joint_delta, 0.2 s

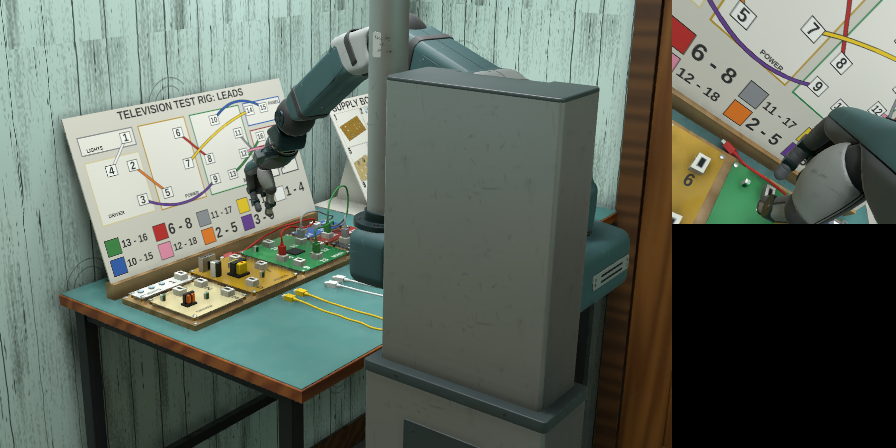R joints -73 65 59 18 -6, 268 720 128, 6 -1 -100, 21 98 0, 10, tips 15 29 124, 15 65 125, 7 43 75. Torso joints 695. Base. Camera -1073 -563 698, 74 60 -31, 63 -78 0

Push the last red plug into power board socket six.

R500500501499499500t500500500i500500500m500500500 B500500500
